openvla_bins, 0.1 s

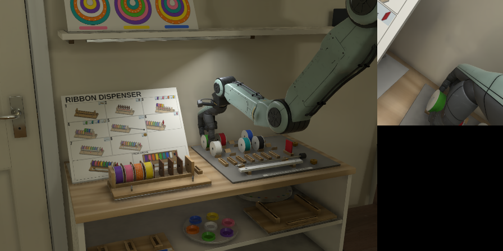R 72 50 1576, 0 96 28, -36 -26 90, 36, tips 19 18 149, 20 94 150, 8 52 89, -14 48 79. Base. Camera 542, 0 -96 -28

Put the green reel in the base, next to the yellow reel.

128 130 129 128 128 128 72 128 128 128 128 127 128 128 128 128 128 128 128 128 128 128
